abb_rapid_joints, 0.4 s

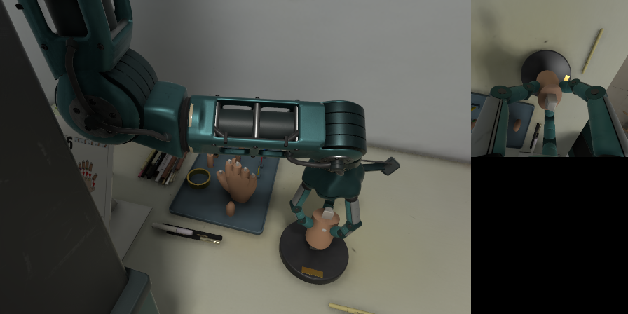R joints 77 -5 95 34 -71 106, 197 -295 109, -6 -10 -99, -98 19 4, 36, tips 0 -26 151, 23 13 151, -23 13 151. Torso joints 837. Base. Camera -163 -214 553, 72 19 -67, 28 -96 3
MoveAbsJ [76.6,-5.2,94.8,33.5,-70.6,106.0], vmax, fine, tool0;
g_MoveTo 35.8;
Set_thumb [0.0,-26.0,151.3];
Set_index [22.7,13.1,150.9];
Set_middle [-22.8,13.2,151.3];
Set_torso [836.6];
Set_base [0.0,0.0,0.0];

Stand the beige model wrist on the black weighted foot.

MoveAbsJ [76.9,-5.1,93.0,34.0,-69.4,104.7], vmax, fine, tool0;
g_MoveTo 21.1;
Set_thumb [0.0,6.0,132.7];
Set_index [-14.3,-9.9,121.9];
Set_middle [14.2,-10.9,123.3];
Set_base [0.1,0.0,0.0];
